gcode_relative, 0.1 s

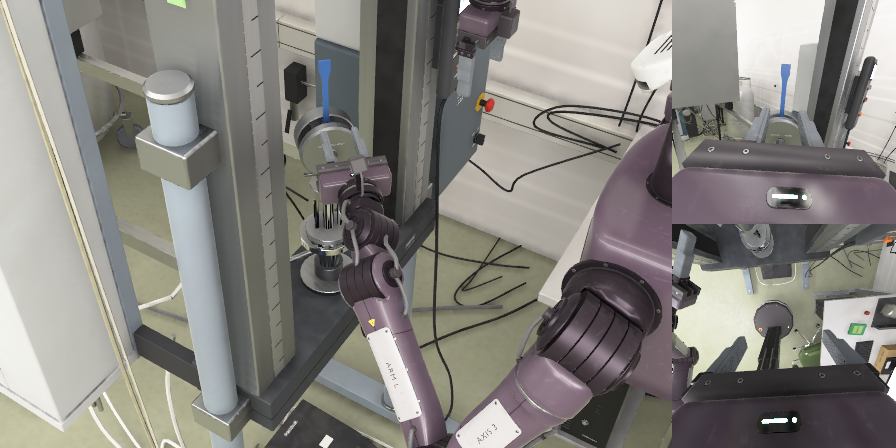R 410 -171 537, 0 0 -100, 0 -100 0, 110. L 574 -10 438, 70 -70 12, -71 -71 0, 40. Camera -16 927 1287, 39 -61 -69, -84 -54 0

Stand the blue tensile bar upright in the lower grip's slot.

M2
